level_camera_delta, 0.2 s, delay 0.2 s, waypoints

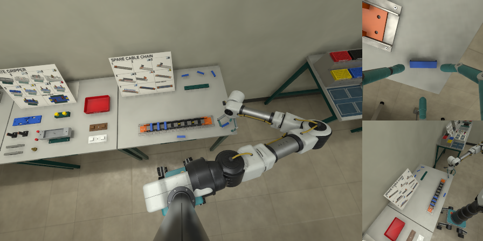R 325 1055 368, 9 98 -19, 100 -10 -2, 80, tips 0 -47 199, 40 23 199, -40 23 199. Base. Camera 1096, -1 93 36, 100 1 0

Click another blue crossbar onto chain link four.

R500503500500500500499t500500500i500500500m500500500 B500500500
